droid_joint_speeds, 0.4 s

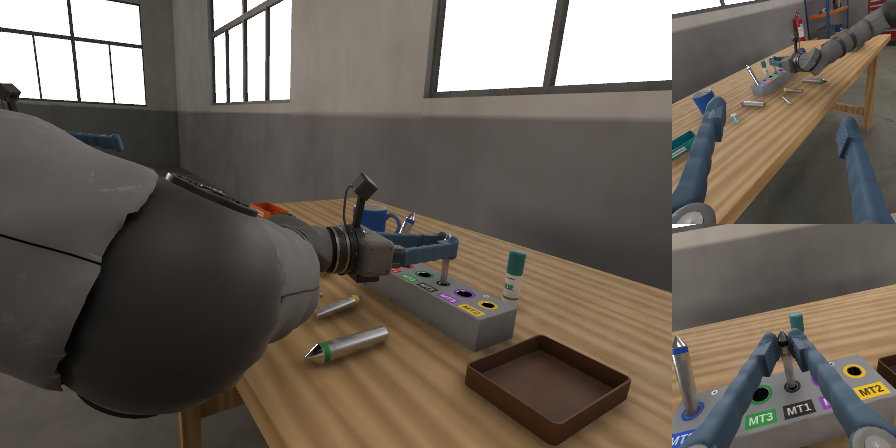R joints 64 21 -89 78 -1 -83 -53, 790 -128 111, 98 -18 -5, -18 -98 0, 11. L joints -35 34 48 131 -80 76 -101, 352 332 203, 62 -77 -13, -75 -55 -37, 124. Camera 325 -519 286, 54 80 -25, 83 -55 5

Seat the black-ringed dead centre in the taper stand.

[-0.01, -0.01, 0.00, -0.01, -0.01, 0.00, 0.01, 1.00, 0.00, 0.00, 0.00, 0.00, 0.00, 0.00, 0.00, 0.00]
